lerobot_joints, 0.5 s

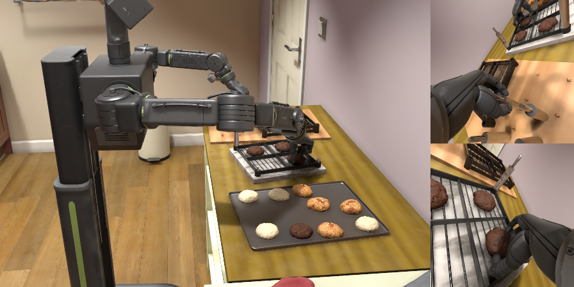R joints 94 16 -113 76 95 -33 7, 593 37 888, 1 0 -100, 58 81 0, 33, tips 12 8 92, 13 71 93, 5 38 53, -8 36 47, -18 35 43. L joints 119 99 -122 118 88 -53 -7, 424 393 941, 0 0 -100, -90 43 0, 17, tips 13 -24 104, 20 -52 105, 6 -54 105, -8 -34 55, -18 -33 50. Torso joints 690. Camera 319 -1362 1551, 0 92 -39, 100 -1 -1
{"right_j1.pos": 94.4, "right_j2.pos": 15.9, "right_j3.pos": -113.1, "right_j4.pos": 76.4, "right_j5.pos": 95.0, "right_j6.pos": -32.8, "right_j7.pos": 6.5, "right_grip.pos": 41, "right_thumb_x.pos": 12.5, "right_thumb_y.pos": 8.3, "right_thumb_z.pos": 92.3, "right_index_x.pos": 12.5, "right_index_y.pos": 70.9, "right_index_z.pos": 92.8, "right_middle_x.pos": 5.4, "right_middle_y.pos": 37.5, "right_middle_z.pos": 52.5, "right_ring_x.pos": -8.1, "right_ring_y.pos": 35.7, "right_ring_z.pos": 47.0, "right_little_x.pos": -18.3, "right_little_y.pos": 35.1, "right_little_z.pos": 42.7, "left_j1.pos": 119.0, "left_j2.pos": 99.2, "left_j3.pos": -121.6, "left_j4.pos": 118.1, "left_j5.pos": 88.4, "left_j6.pos": -52.6, "left_j7.pos": -6.6, "left_grip.pos": 21, "left_thumb_x.pos": 12.8, "left_thumb_y.pos": -23.5, "left_thumb_z.pos": 104.2, "left_index_x.pos": 20.2, "left_index_y.pos": -51.9, "left_index_z.pos": 104.9, "left_middle_x.pos": 5.6, "left_middle_y.pos": -54.1, "left_middle_z.pos": 105.2, "left_ring_x.pos": -8.0, "left_ring_y.pos": -33.9, "left_ring_z.pos": 55.1, "left_little_x.pos": -18.1, "left_little_y.pos": -32.9, "left_little_z.pos": 50.3, "t1.pos": 689.7}

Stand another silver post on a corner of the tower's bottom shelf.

{"right_j1.pos": 96.4, "right_j2.pos": 16.9, "right_j3.pos": -111.7, "right_j4.pos": 77.8, "right_j5.pos": 96.0, "right_j6.pos": -35.0, "right_j7.pos": 6.3, "right_grip.pos": 52, "right_thumb_x.pos": 12.6, "right_thumb_y.pos": 2.6, "right_thumb_z.pos": 98.9, "right_index_x.pos": 12.5, "right_index_y.pos": 76.5, "right_index_z.pos": 100.8, "right_middle_x.pos": 5.4, "right_middle_y.pos": 37.5, "right_middle_z.pos": 57.5, "right_ring_x.pos": -8.1, "right_ring_y.pos": 34.7, "right_ring_z.pos": 50.0, "right_little_x.pos": -18.3, "right_little_y.pos": 34.1, "right_little_z.pos": 45.7, "left_j1.pos": 119.3, "left_j2.pos": 99.2, "left_j3.pos": -120.9, "left_j4.pos": 118.2, "left_j5.pos": 88.8, "left_j6.pos": -53.5, "left_j7.pos": -6.5, "left_grip.pos": 0, "left_thumb_x.pos": 12.9, "left_thumb_y.pos": -32.1, "left_thumb_z.pos": 102.5, "left_index_x.pos": 19.3, "left_index_y.pos": -48.6, "left_index_z.pos": 104.1, "left_middle_x.pos": 4.7, "left_middle_y.pos": -47.8, "left_middle_z.pos": 103.6, "left_ring_x.pos": -8.0, "left_ring_y.pos": -33.9, "left_ring_z.pos": 54.1, "left_little_x.pos": -18.1, "left_little_y.pos": -32.9, "left_little_z.pos": 49.3, "t1.pos": 689.8}
